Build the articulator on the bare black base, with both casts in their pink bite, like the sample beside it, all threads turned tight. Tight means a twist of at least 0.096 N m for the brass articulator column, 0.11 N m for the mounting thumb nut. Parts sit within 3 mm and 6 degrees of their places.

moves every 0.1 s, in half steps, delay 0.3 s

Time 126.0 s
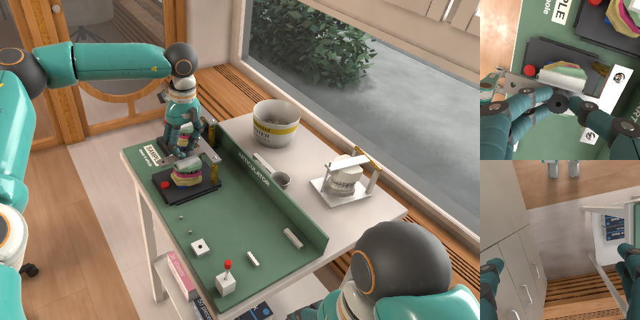C540 R537616286500600501459499591126t500425646i512574647m488574647e546570212 L475639417500600499576500565017t500517645i512484646m488483646e406580390

L501506498500614500500
L501504498500614500500
L501506498500614500500e499494497
L499506497500616500500
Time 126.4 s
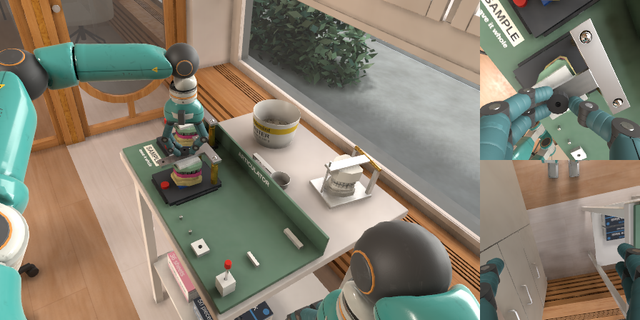C540 R537616286500600501459499591126t500425646i512574647m488574647e546570212 L476639417499600500599500487017t500517645i512484646m488483646e406580390

L499504497500614500500t500491497m500510497
L498506499500614500500
L498506499500614500500
L498506499500614500500
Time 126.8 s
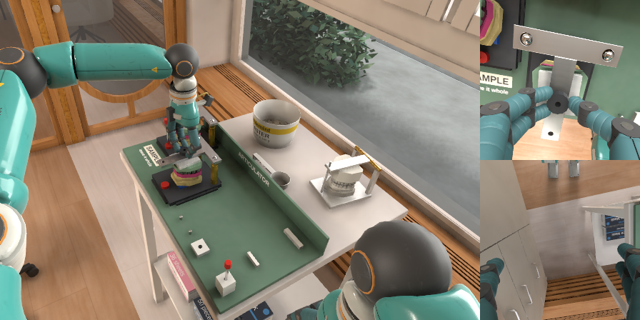C540 R537616286500600501459499591126t500425646i512574647m488574647e546570212 L476639417499600500556500417017t500517645i512484646m488483646e406579390

L498506499500614500500
L500506500500614500500
L500506500499614502500
L499504502499608502500t500493498i500505499m500507498
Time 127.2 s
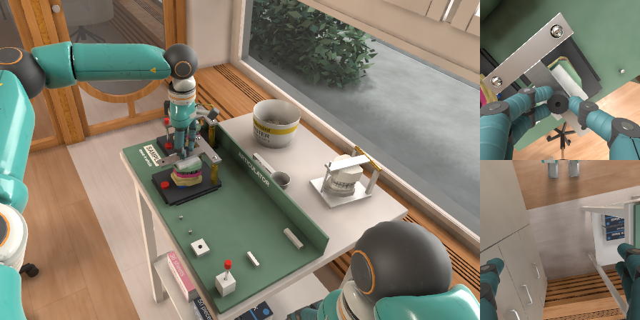C540 R537616286500600501459499591126t500425646i512574647m488574647e546570212 L475640416500600500476500403017t500517645i512484646m488483646e405579390

L500504500500570500500t500498499i500502499m500503499
L500502500500528500500t500501500i500499500m500499500
L500498500t500502500i500497500m500498500
L500498500499492502500t500503500i500496500m500497500
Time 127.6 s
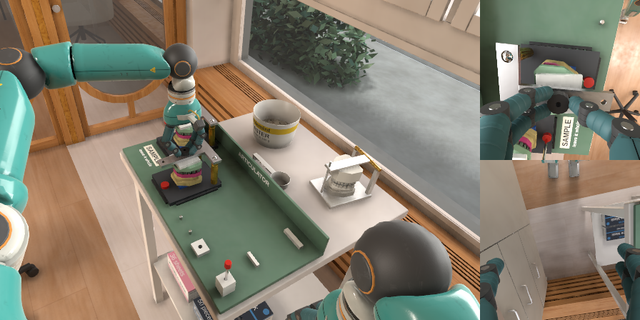C540 R537616286500600501459499591126t500425646i512574647m488574647e546570212 L475640417500600500414500448017t500518645i512484646m488483646e405580390

L500498500500448500500t500503500i500496500m500496500
L500498500500404500500
L501498498500386500500t500502500
L503500499500382500500i500498500
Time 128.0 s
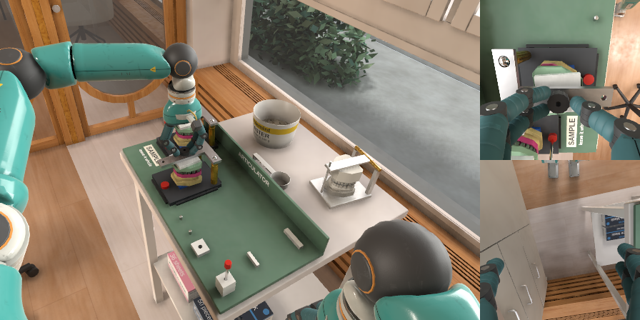C540 R537616286500600501459499591126t500425646i512574647m488574647e546570212 L475639417499600500415499447023t500521645i512481646m488480647e405580390

L503502499500382500500i500498501m500499500
L503502499500382500500t500501500
L503500499500380500500
L502500501500380500500e502492497
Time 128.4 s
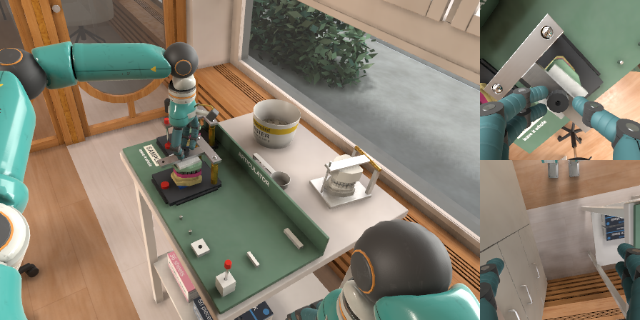C540 R537616286500600501459499591126t500425646i512574647m488574647e546570212 L475639416499600500484500401028t500523645i512478646m488478647e405580390

L501500503500382500500
L502498501501378498500
L499502502500380500500
L501500503500382500500
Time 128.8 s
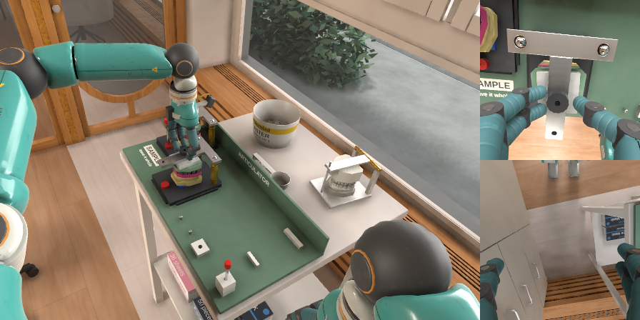C540 R537616286500600501459500591126t500425646i512574647m488574647e546570212 L476639417499600500565500424030t500524645i512477647m488477647e406580390

L501500503500382500500
L501500503500380500500
L499500502500380500500
L499502502500382500500
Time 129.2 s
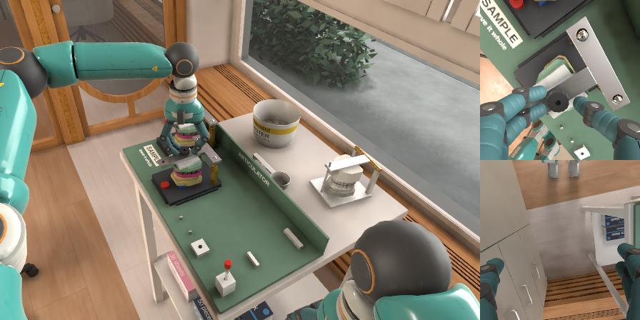C540 R537616286500600501459499591126t500425646i512574647m488574647e546570212 L476639417500600500600500504030t500524645i512477647m488477647e406579390

L499500502500382500500
L499500502500380500500
L497500501500380500500
L496500500500382500500
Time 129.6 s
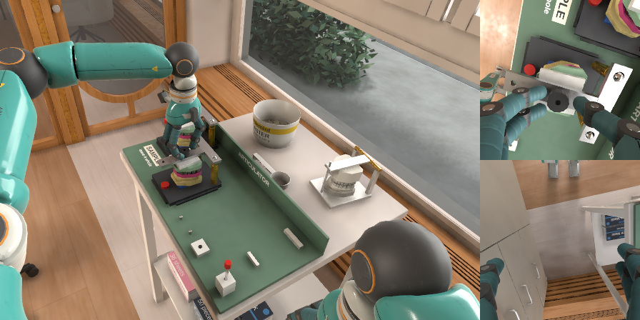C540 R537616286500600501459499591126t500425646i512574647m488574647e546570212 L476639417500600500560500580030t500524645i512477647m488477647e406579390

L497500501500382500500
L498500499498382499500
L498500499498380499500
L498500499500380500500t500496500i500505500m500504500
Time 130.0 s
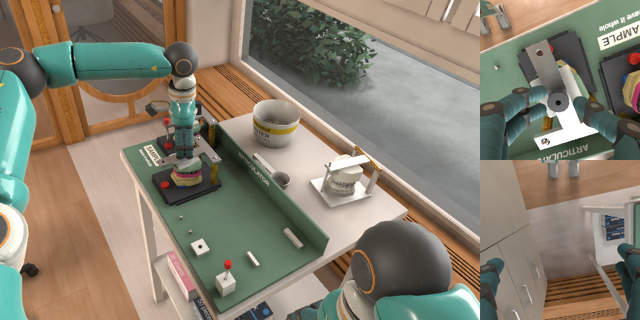C540 R537616286500600501459499591126t500425646i512574647m488574647e546570212 L475639417499600500476500597030t500524645i512477647m488477647e406580390

L499500497500382500500i500506500m500505500
L499500497500390500500t500496500i500506500m500505500
L499500497500428500500t500496500i500506500m500505500
L500502500500472500500t500496500i500506500m500505500
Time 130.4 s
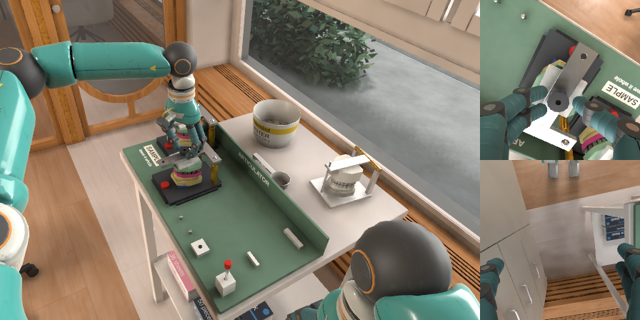C540 R537616286500600501459499591126t500425646i512574647m488574647e546570212 L475639417500600500409500542026t500522645i512479647m488479647e405580390

L500504500t500499499i500502499m500502499
L500506500500502500500t500495498i500504498m500504498
Lt500491496i500506497m500506497
Lt500489496i500507497m500507497
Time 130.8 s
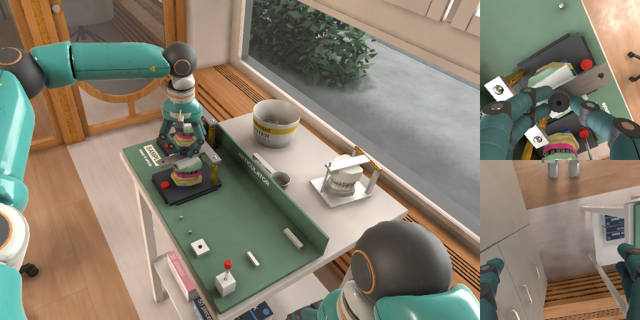C540 R537616286500600501459499591126t500425646i512574647m488574647e546570212 L475639417500600500400500500019t500519646i512484647m488483647e405579390

Lm500507498
Li500507498
L499502502500510500500
L499502502500550500500t500491497
L501502503500594500500
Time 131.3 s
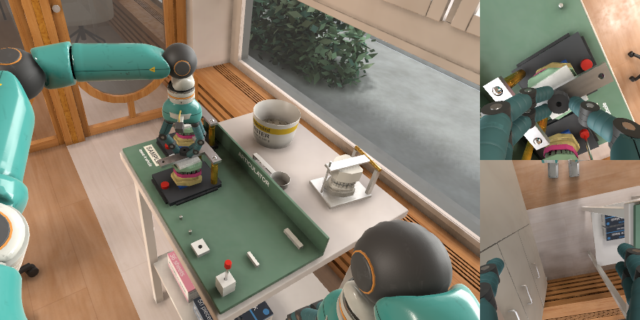C540 R537616286500600501459499591126t500425646i512574647m488574647e546570212 L475639417500600500400500501017t500518645i512485646m488483646e405580390

L501502503500616500500
L501502503500620500500
L503502502502620501500
L503502502502620501500
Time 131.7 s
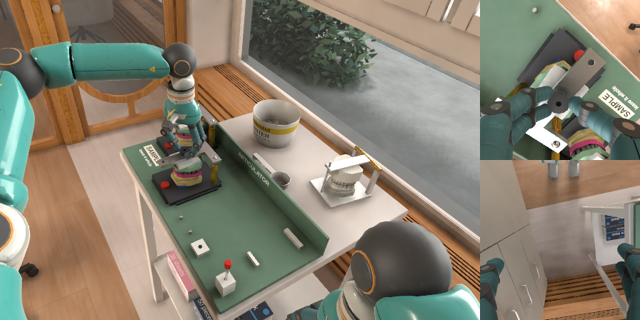C540 R537616286500600501459499591126t500425646i512574647m488574647e546570212 L475639417500600500411500546017t500518645i512484646m488483646e405580390

L503502502500620500500
L502502501500620500500
L503502499500620500500
L503502499502620501500
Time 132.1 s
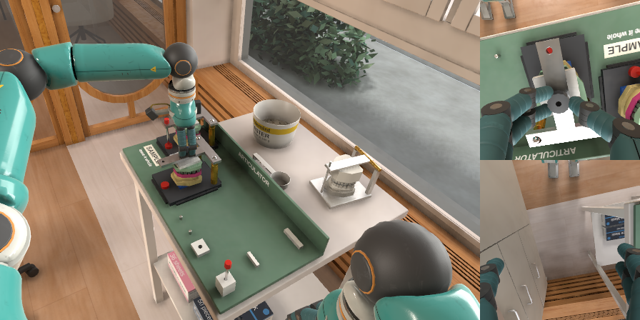C540 R537616286500600501459499591126t500425646i512574647m488574647e546570212 L475639417500600500480500598017t500518645i512484646m488483646e405580390

L503502499500620500500
L503502499500620500500
L501502498500618500500
L502502497500620500500
